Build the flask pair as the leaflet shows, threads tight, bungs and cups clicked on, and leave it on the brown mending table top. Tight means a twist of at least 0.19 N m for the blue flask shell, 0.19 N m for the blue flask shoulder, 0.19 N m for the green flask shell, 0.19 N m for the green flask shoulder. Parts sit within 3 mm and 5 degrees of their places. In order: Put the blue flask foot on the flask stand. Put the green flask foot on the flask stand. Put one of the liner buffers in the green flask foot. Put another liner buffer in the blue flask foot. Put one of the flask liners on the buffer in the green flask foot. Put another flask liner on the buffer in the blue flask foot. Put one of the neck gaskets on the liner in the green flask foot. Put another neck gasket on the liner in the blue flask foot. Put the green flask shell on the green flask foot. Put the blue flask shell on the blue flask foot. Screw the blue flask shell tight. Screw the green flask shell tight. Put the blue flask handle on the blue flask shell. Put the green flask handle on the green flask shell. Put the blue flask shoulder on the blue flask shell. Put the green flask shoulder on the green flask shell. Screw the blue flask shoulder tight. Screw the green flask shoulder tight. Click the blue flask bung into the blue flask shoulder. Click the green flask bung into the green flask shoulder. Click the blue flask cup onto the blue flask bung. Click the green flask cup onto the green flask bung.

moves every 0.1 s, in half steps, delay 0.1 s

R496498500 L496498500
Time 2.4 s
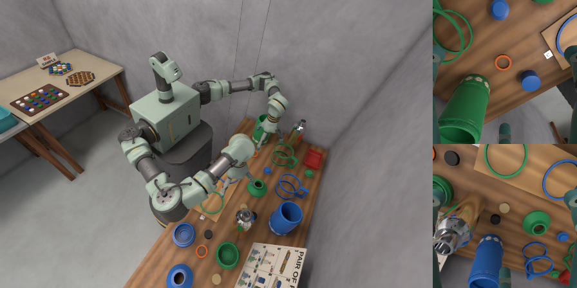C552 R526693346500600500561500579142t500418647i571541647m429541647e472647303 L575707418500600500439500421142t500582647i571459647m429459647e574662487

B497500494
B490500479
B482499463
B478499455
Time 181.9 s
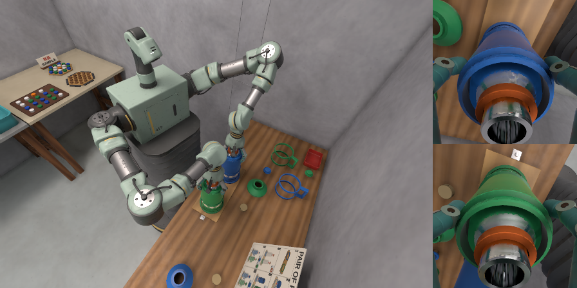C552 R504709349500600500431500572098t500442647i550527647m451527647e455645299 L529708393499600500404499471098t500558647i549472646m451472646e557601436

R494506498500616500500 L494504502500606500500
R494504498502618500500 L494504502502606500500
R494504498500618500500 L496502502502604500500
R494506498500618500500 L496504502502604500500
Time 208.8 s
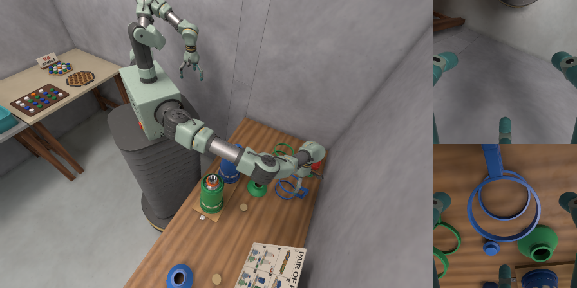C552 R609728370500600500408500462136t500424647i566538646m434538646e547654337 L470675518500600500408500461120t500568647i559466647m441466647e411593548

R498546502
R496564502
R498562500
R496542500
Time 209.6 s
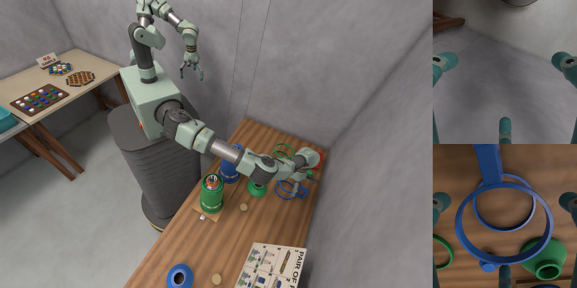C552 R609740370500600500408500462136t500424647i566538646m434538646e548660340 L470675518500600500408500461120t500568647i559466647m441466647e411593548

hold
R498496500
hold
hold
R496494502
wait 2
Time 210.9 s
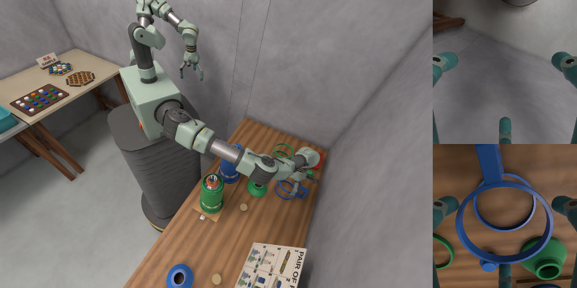C552 R609739370500600500408500462115t500435647i557533646m443533647e548660340 L470675518500600500408500461120t500568647i559466647m441466647e411593548

Rt500495501
Rt500499501i490494501m509495501
Rt500505502i484491501m515491501
Rt500508501m515492501
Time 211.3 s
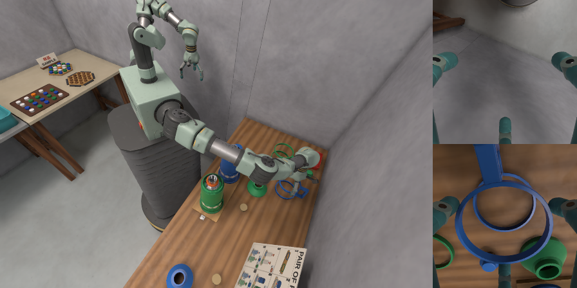C552 R609739370500600500408500462112t500433647i554531646m446531647e548660340 L470675518500600500408500461120t500568647i559466647m441466647e411593548

hold
R498492502t500508501 L496496504500498500500
R492468508500502500500 L493486520500488500500
R481440519500504500500 L490474540500474500500
R458418542500508500500m514494500 L487464557500464498500
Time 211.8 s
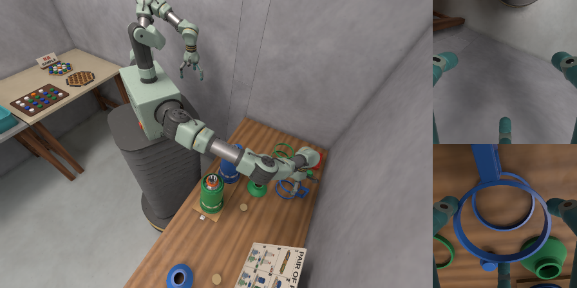C552 R609739371500600500408500462110t500433648i553530647m447529647e548659340 L470675518499600500409500459120t500568647i559466647m441466647e411593548

R435410565500510500500 L485458567500458498500
R416416584500510500500 L485456571500456498500
R410424592500510500500 L487456569500456500500
R405434596500510500500 L487458565500458500500
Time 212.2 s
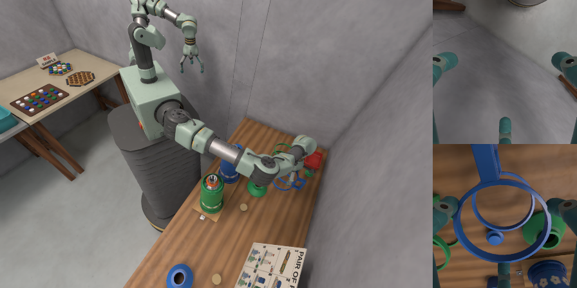C552 R601726379500600500406500466110t500433648i553530647m447529647e546653335 L469669528500600500420500441120t500568647i559466647m441466647e402594548

R405440596500512500500 L489464556500464500500
R403444598500512502500 L492474538502476500500
R401446599500512502500
R401446599500512502500
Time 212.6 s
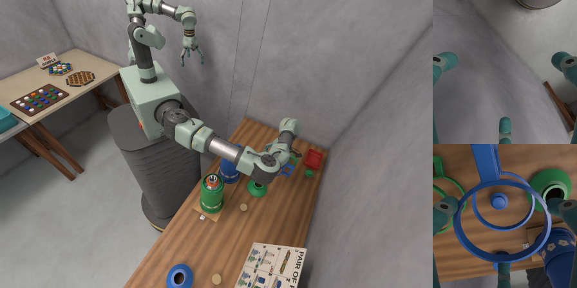C552 R586716395501600499404501473110t500433648i553530647m447529647e547650336 L467663538500600500434500425120t500568647i559466647m441466647e397594547

R401446599500512500500
R401446599500512500500 L498498498500500500500
R401448599500510500500e530484576
R401448599502510502500e530482584
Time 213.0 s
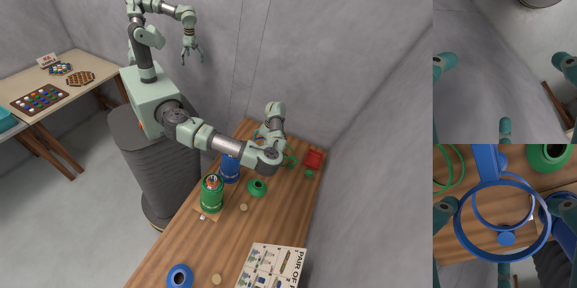C552 R570707411501600499402500479110t500433648i553530647m447529647e551648344 L467662539500600500435500424120t500568647i559466647m441466647e397593547

R403448600502510502500
R403448600500512502500
R401448599500512500500
R401448599500512500500
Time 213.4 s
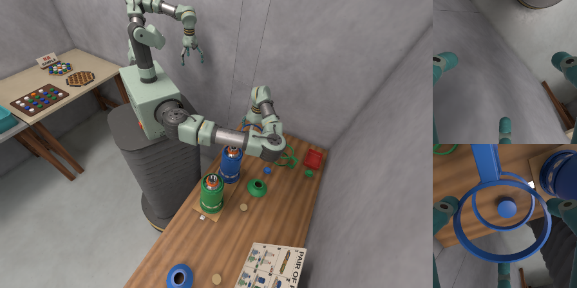C552 R554699428500600500401500485110t500433648i553530647m447529647e556645358 L467663539500600500435500424120t500568647i559466647m441466647e397593547

R401448597502510500500
R401448597500510500500
R401448597500510500500
R401448597500512500500
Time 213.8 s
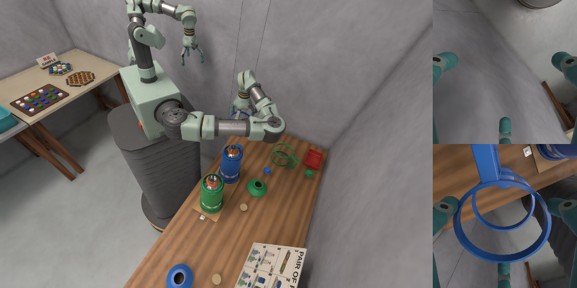C552 R538691444500600500400500492110t500433648i553530647m447529647e558642378 L467663539500600500435500424120t500568647i559466647m441466647e397593547

R403448600502512500500 L498498498
R403448598502512502500
R401448597502512502500
R401448595500512500500
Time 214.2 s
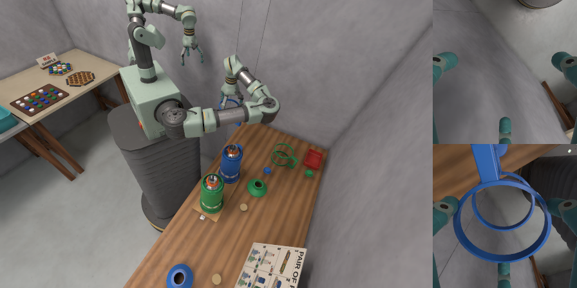C552 R522683461500600500400500498110t500433648i553530647m447529647e555638401 L467663539500600500435500424120t500568647i559466647m441466647e397593547

R401448595500510500500
R403448596500510500500
R403448598502510500500e426468617
R405448596502512500500e419470612
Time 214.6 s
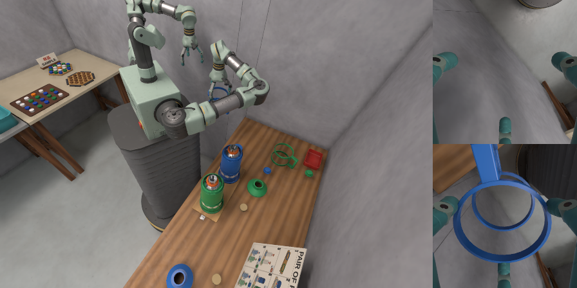C552 R507675477500600499400500505110t500433648i553530647m447529647e546632422 L467663539500600500435500424120t500568647i559466647m441466647e397593547

R408450592502512500500
R420458578i486492500m515495500
R435466561502508500500
R460478536
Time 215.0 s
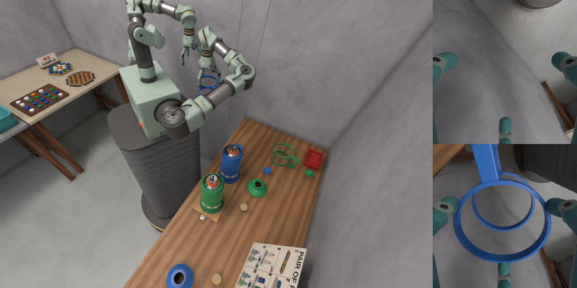C552 R492667493500600499401500511109t500433648i553530647m447529647e533626440 L467663539500600500435500424120t500568647i559466647m441466647e398593547

hold
hold
hold
hold
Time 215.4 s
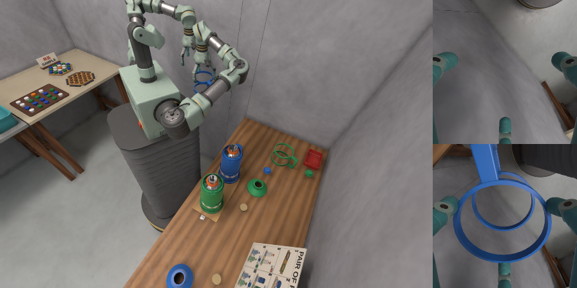C552 R487665498500600500401500513109t500433648i554529647m447529647e528624444 L467663539500600500435500424120t500568647i559466647m441466647e398593547

Ri485493500m513494500
hold
hold
R498498494
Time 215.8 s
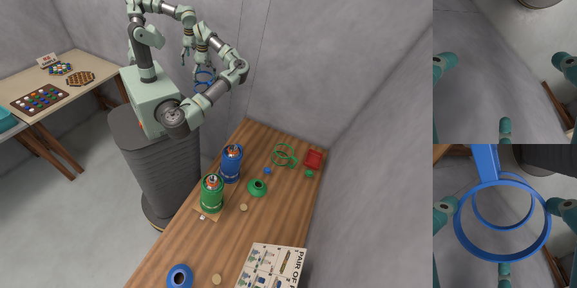C552 R487665498500600500401500513109t500433648i554529647m447529647e528624444 L467663539500600500435500424120t500568647i559466647m441466647e398593547

hold
R500498492
hold
hold
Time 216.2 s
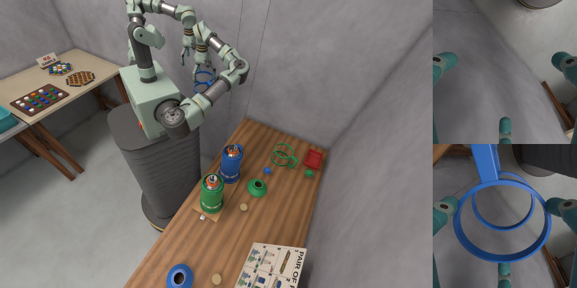C552 R487665498500600500401500513109t500433648i554529647m447529647e528624444 L467663539500600500435500424120t500568647i559466647m441466647e398593547

hold
hold
B499500493
B498500479
B496500463
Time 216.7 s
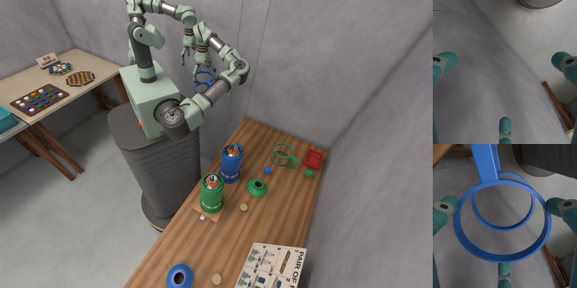C552 R487665497500600500401500514109t500433648i554529647m447529647e528624443 L468663539500600500434500425120t500568647i559466647m441466647e398593547

B494499450
B493499438
B492500429
L498496496 B491500423
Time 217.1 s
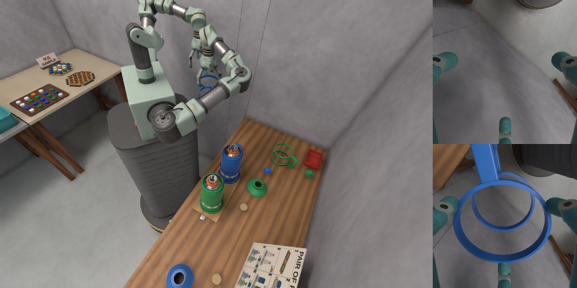C552 R496665486500600500404500529109t500433648i554529647m447529647e529624429 L483663530500600500424500435120t500568647i559466647m441466647e413593549

B491500421
B492499423
B492500427
R498498498 B493499435
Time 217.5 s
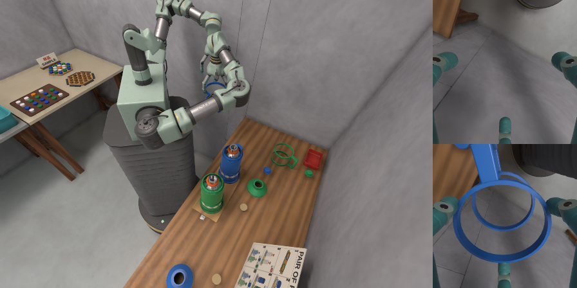C552 R506665469500600500413500549109t500433648i554529647m447529647e525624406 L503663514500600500412500453120t500568647i559466647m441466647e438593548

B494500446
Rt500509501i485494500m513493500 B495499461
B497500476
B499500488
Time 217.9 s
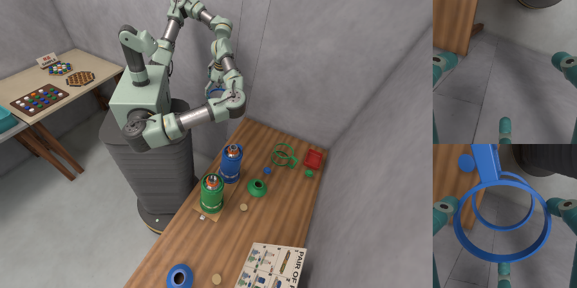C552 R510665456500600500420500561109t500433648i553530647m447529647e520625390 L513663502500600500406500466120t500568647i559466647m441466647e456593544

B502499488
B505497478
B508494463
B510492449
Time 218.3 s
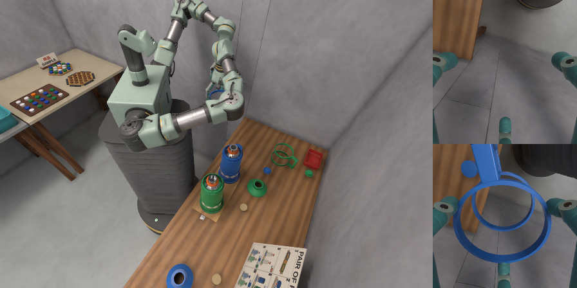C552 R512665452500600500424500565109t500433648i553530647m447529647e519625385 L518663497500600500404500471120t500568647i559466647m441466647e462593541

B512490437
B514489428
B514488423
B514488422
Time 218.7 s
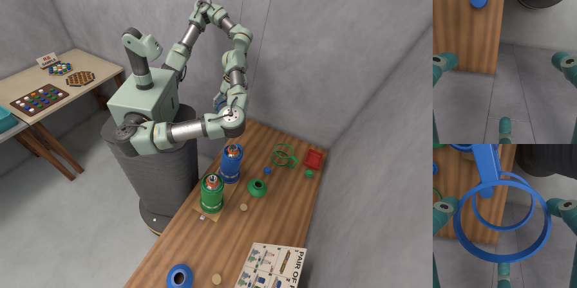C552 R523665430500600500437500577109t500433648i553530647m447529647e517625365 L536663473500600500401500488120t500568647i559466647m441466647e487593529

B514489423
B514490427
B513490434
B511492445
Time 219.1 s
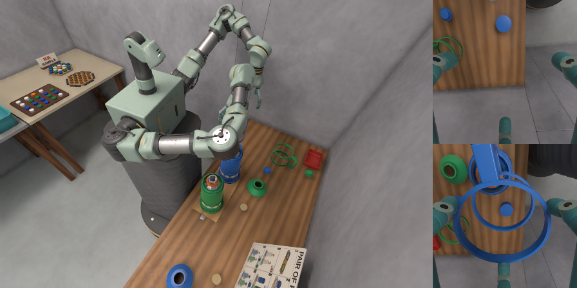C552 R528665404500600500454500589109t500433648i553530647m447529647e509624342 L551663444500600500400500510120t500568647i559466647m441466647e515593508

B508494458
Ri486492500m514494500 B505496473
B502498488
hold
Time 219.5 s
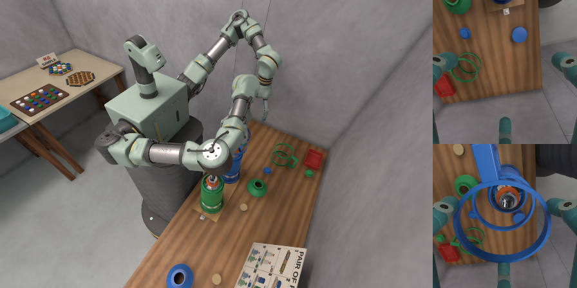C552 R529665390500600500464500593109t500433648i553529647m447529647e502624329 L556663427500600500402500520120t500568647i559466647m441466647e529593493

hold
hold
hold
hold
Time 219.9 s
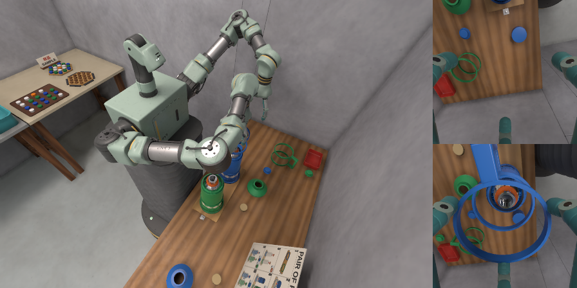C552 R529665392500600500464500593109t500433648i554529647m447529647e502624329 L556663429500600500402500520120t500568647i559466647m441466647e530593493

hold
hold
hold
hold
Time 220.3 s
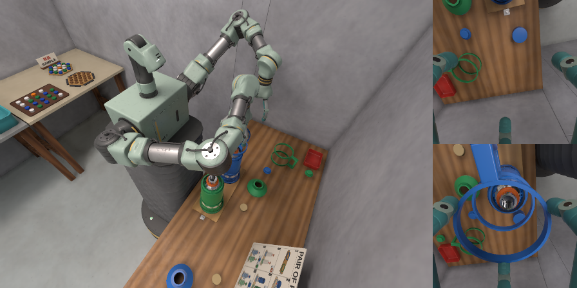C552 R529665390500600500464500593109t500433648i554529647m447529647e502625328 L556663428500600500402500520120t500568647i559466647m441466647e530593492

hold
hold
hold
R496514504500498500500
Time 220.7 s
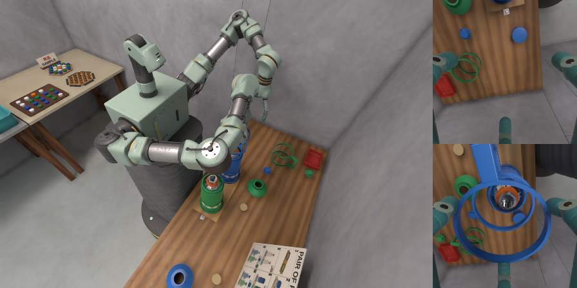C552 R529665391500600500464500593109t500433648i554529647m447529647e502624329 L556663428500600500402500520120t500568647i559466647m441466647e530593493

R495532512
R495556514
R496568510500498500500
R496566502
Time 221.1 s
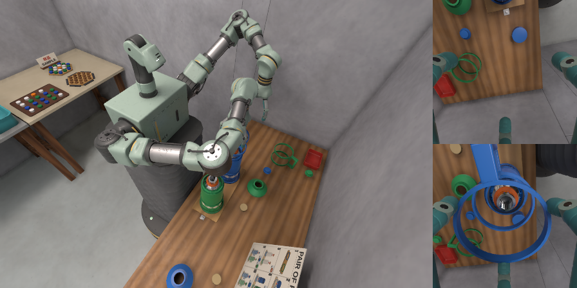C552 R529671392500600500463500593109t500433648i554529647m447529647e503628329 L556663428500600500402500520120t500568647i559466647m441466647e530593493

R496554498
R496532498500500500500
hold
R496502500
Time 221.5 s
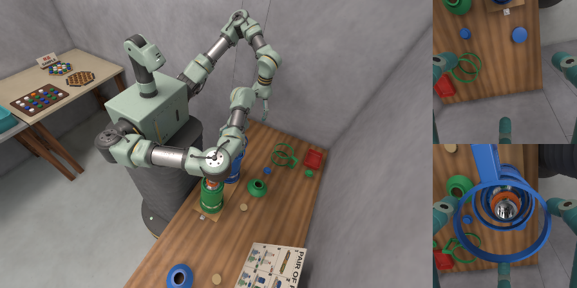C552 R529680392500600500463500593109t500433648i554529647m447529647e504635329 L556663428500600500402500520120t500568647i559466647m441466647e530593493

hold
hold
hold
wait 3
R496496498
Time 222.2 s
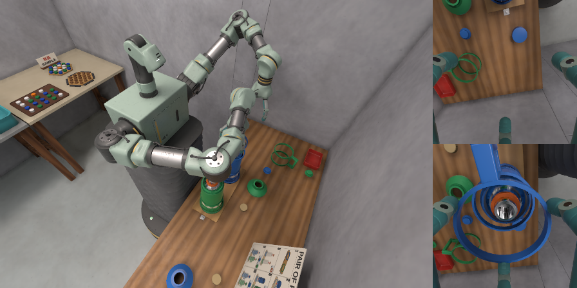C552 R529680392500600500463500593109t500433648i554529647m447529647e504636329 L556663428500600500402500520120t500568647i559466647m441466647e530593493

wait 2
R496498500
R494498502498500500500
R494500506
R494500508
R494502506498502500500
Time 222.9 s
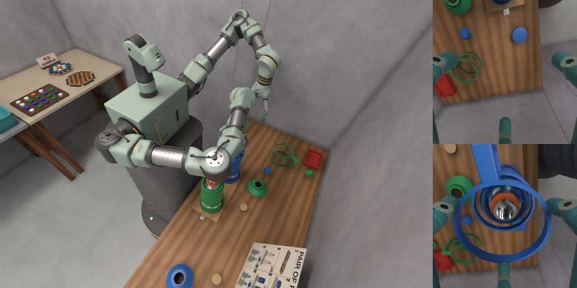C552 R529680393500600499463500593109t500433648i554529647m447529647e504635329 L556663428500600500402500520120t500568647i559466647m441466647e530593493

R496506504
R496508500
R496510500
R496512500
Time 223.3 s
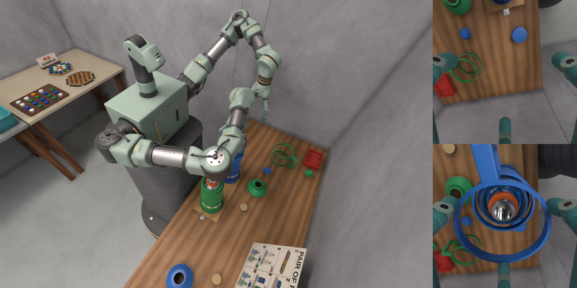C552 R529681394500600499463501593109t500433648i554529647m447529647e504636330 L556663428500600500402500520120t500568647i559466647m441466647e530593493

R496512500
R496512500
R496512500
R496510500
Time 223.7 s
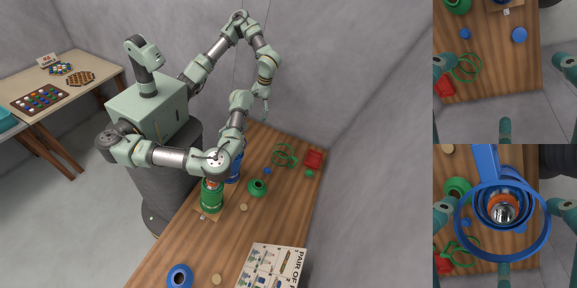C552 R529684394500600499463501593109t500433648i554529647m447529647e504638330 L556663428500600500402500520120t500568647i559466647m441466647e530593493

R498508498
R498504498
hold
hold
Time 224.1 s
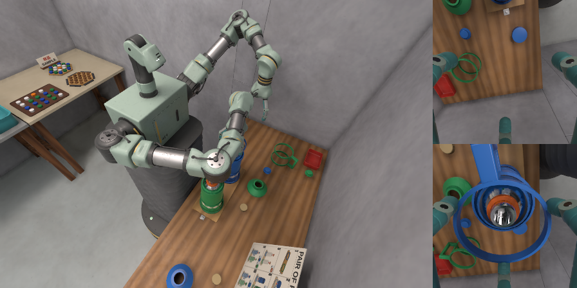C552 R529686394500600499463501593109t500433648i554529647m447529647e504639330 L556663428500600500402500520120t500568647i559466647m441466647e530593493

R496498500
Ri485494500
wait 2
R496498500
R496504500500498500500
R496522502
R496542500
R496562500
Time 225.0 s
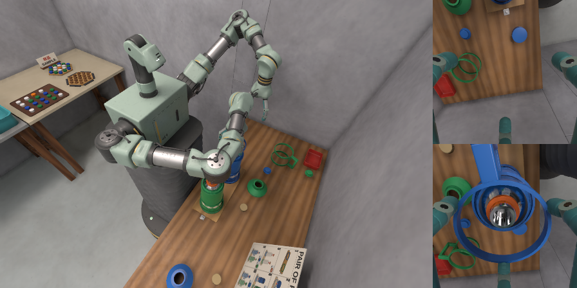C552 R529687394500600499463501593109t500433648i553530647m447529647e504640330 L556663428500600500402500520120t500568647i559466647m441466647e530593493

R496570498
R496568500
R496558500e498550502
R496536500i486493500
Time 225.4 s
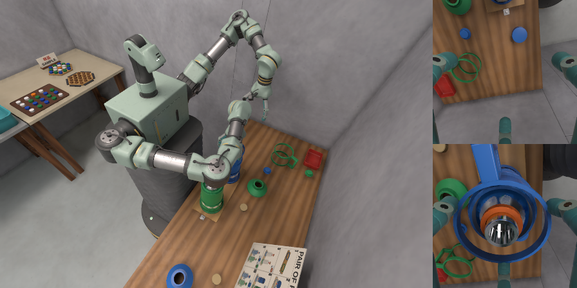C552 R529698394499600499463501593109t500433648i553530647m447529647e504648329 L556663428500600500402500520120t500568647i559466647m441466647e530593493

R496518500
hold
hold
hold
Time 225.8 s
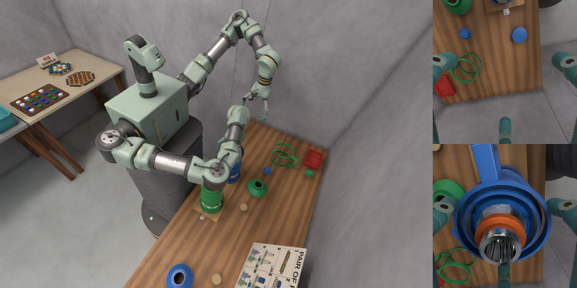C552 R528703394500600499463501593109t500433648i553530647m447529647e504652329 L556663428500600500402500520120t500568647i559466647m441466647e530593493

hold
R498498498
R500502498500498500500
R500506498
R498508498
R496510498
R496510498
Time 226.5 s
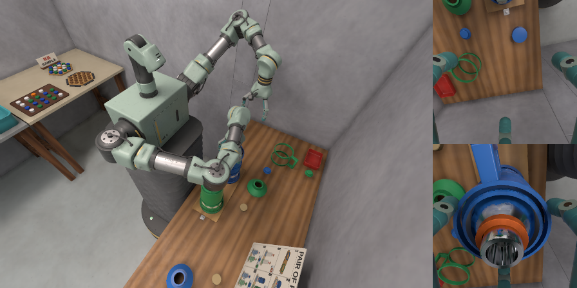C552 R529704394499600499462501592109t500433648i553530647m447529647e504653329 L556663428500600500402500520120t500568647i559466647m441466647e530593493

R496510500
R498510500
R498510500
R498512500
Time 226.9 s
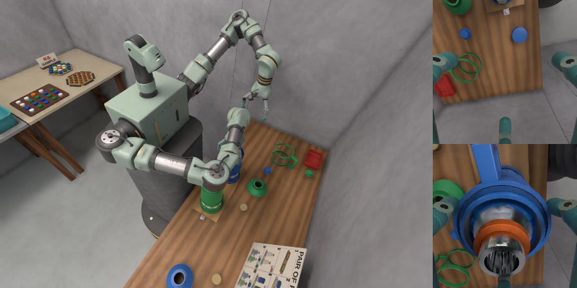C552 R529706394500600499462501592109t500433648i553530647m447529647e504654329 L556663428500600500402500520120t500568647i559466647m441466647e530593493

R496512500
R496512498
R496510498
R496510498
